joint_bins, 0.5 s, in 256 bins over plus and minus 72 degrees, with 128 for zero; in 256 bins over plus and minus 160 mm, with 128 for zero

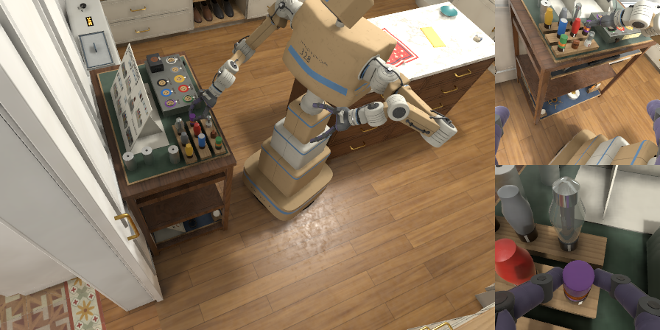R joints 33 20 -32 90 -11 -69 141, 596 -249 973, 74 -9 -67, -12 -99 0, 22, tips 0 -19 145, 0 19 146. L joints 82 82 -53 138 -55 19 -145, 340 222 1203, 38 -69 -61, -68 -66 33, 126, tips 0 75 146, 0 -74 147. Torso joints 589. Base. Camera 1156 627 2224, -40 -35 -85, -75 65 8

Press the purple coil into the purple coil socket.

130 125 138 133 123 116 125 14 128 119 135 128 138 139 128 128 128 128 128 128 128 255 128 128 128 128 128 128 128 128 128 128
